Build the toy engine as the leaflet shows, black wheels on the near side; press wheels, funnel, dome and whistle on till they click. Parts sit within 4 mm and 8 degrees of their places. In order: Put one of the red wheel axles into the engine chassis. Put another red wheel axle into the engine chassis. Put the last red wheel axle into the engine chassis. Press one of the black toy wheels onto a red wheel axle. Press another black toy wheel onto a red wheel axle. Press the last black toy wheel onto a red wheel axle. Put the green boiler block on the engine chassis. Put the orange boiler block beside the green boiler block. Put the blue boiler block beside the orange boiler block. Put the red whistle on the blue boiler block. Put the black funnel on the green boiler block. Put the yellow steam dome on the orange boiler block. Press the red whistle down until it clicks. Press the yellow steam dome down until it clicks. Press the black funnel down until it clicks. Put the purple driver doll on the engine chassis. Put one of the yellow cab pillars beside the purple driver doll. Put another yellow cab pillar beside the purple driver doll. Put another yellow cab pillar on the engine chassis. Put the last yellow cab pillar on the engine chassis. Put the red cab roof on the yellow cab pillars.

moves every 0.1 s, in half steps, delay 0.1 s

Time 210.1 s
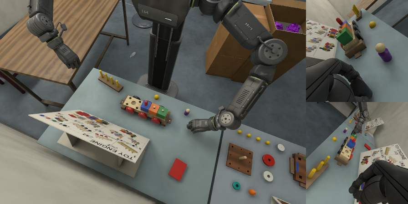C562 R418643371500600500580500440000t509540601i518539604m506537557r492534551l482533546e390588456 L564686313500600501599500487026t513480604i520442605m505442605r491466553l482467548e615598359

L500492503t501487497r500500498l501500498
L498484503r500500498
L488470506500496500500m500508498r500500498l500500498
L475460511500490500500e510472503
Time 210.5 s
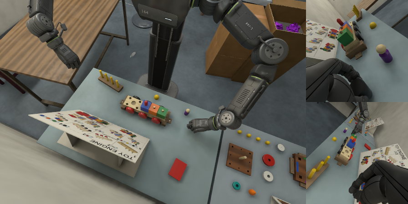C562 R418643371500600500580500440000t509540601i518539604m506537557r492534551l482533546e390588456 L564684313500600501599500488025t513480604i520442606m505442605r491466552l483467547e616598360

L454448519500482500500r500500498l500500498
L435442525500476500500
L418436533499472502500
L406436536499468502500r500499498l500499499
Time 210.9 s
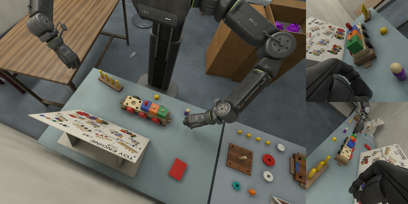C562 R418643371500600500580500440000t509540601i518539604m506537557r492534551l482533546e390588456 L554674317500600500600500501025t513480604i520442606m505442606r492466549l482467545e619591361

L402436538499466502500
L402438538502466501500
L409444536502466501500
L415452533502470501500r500499499l500499499
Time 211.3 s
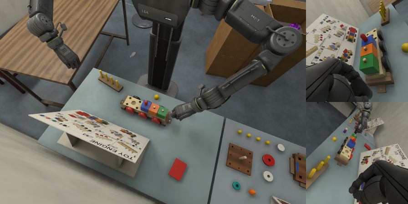C562 R418643371500600500580500440000t509540601i518539604m506537557r492534551l482533546e390588456 L536663323501600500598499522025t513480604i520442606m505442606r492465548l482466544e617586359

L426464528499474502500e471484472
L438474525500476500500
L453490521500482500500
L467500516502486501500
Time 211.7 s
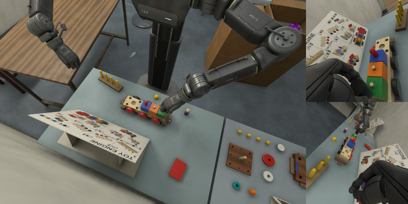C562 R417643371500600500580500440000t509540601i518539604m506537557r492534551l482533546e390588456 L524658328501600500593499536025t513480604i520442606m505442606r492464547l482465543e612584354

L483506507
hold
L499500502499500502500
hold
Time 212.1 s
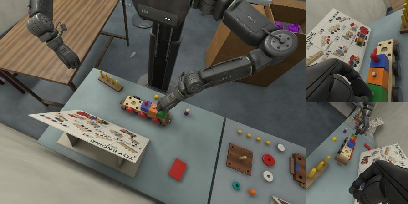C562 R418643371500600500580500440000t509540601i518539604m506537557r492534551l482533546e390588456 L522659329500600500592500539025t513480604i520442606m505442606r492464547l482465543e610586353

hold
L500502503503500502500
L500504503504500505500
L502506501
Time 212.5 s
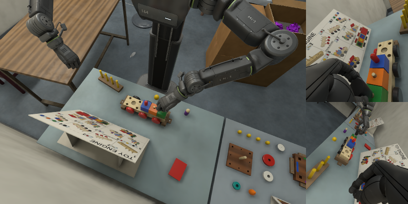C562 R417643371500600500580500440000t509540601i518539604m506537557r492534551l482533546e390588456 L522659329499600501592501538025t513480604i520442606m505442606r492464547l482465543e610586353

L502506501
L502506501502500501500
L500506503
L500508503
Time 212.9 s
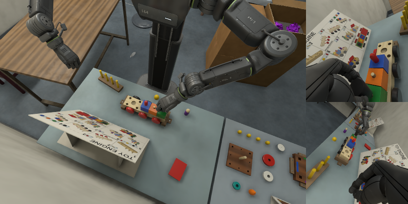C562 R418643371500600500580500440000t509540601i518539604m506537557r492534551l482533546e390588456 L522661329497600503592502539025t513480604i520442606m505442606r492464547l482465543e610586353

L500508503
L502508501
L502506501
hold
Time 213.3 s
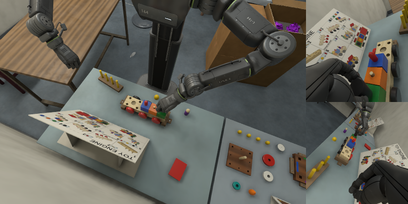C562 R418643371500600500580500440000t509540601i518539604m506537557r492534551l482533546e390588456 L522662329497600503592501539025t513480604i520442606m505442606r492464547l482465543e610587353

L500502503
L500500503
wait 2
Lt500494499i500503499m500504499
Lt499500500i500501500m500501500
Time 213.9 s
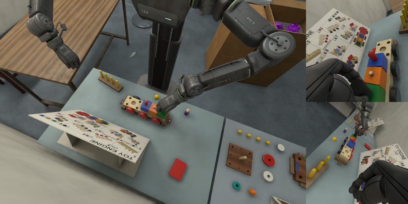C562 R418643371500600500580500440000t509540601i518539604m506537557r492534551l482533546e390588456 L522663329497600503592501539025t513480604i520442606m506442606r492464547l482465543e610587353

Lt500501500i500499500m500499500
Lt500501500i500498500m500498500
Lt500501500i500497500m500497500
Lt500502500i500497500m500497500
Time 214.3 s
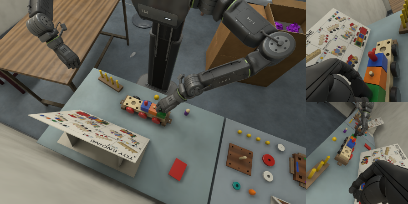C562 R418643371500600500580500440000t509540601i518539604m506537557r492534551l482533546e390588456 L522663329497600503592502539029t513482604i520441606m506440606r492464547l482465543e610587353

Lt500505500i500494500m500495500r500500502l500501502
Lt500504500r500501503l501502503
Li500497500r500502504l501502504
Lr500501505l500501502
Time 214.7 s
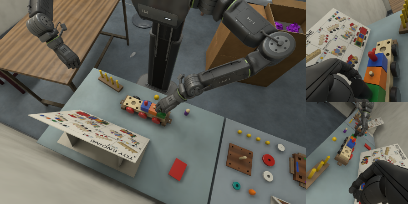C562 R418643371500600500580500440000t509540601i518539604m506537557r492534551l482533546e390588456 L522663329497600503592502539038t512486604i520435606m506435606r492465549l482466545e610587353

L502492501t500501500i500499500m500499500r500500503l500500501
L502478501r500500503l500500501
L500466503
L500460503r500500502l500500501
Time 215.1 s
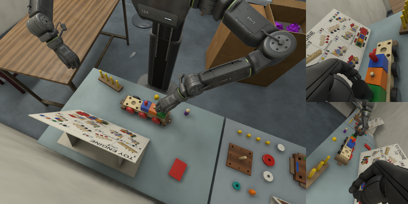C562 R418643371500600500580500440000t509540601i518539604m506537557r492534551l482533546e390588456 L522660329497600502592502538040t512487604i520434606m506434606r492466554l482467547e611586353

L499468512500506500500t500502500i500498500m500498500l500500501
L495484531498518499500r500500501l500500501
L492498556498528499500l500500501
L487506577498536499500l500500501
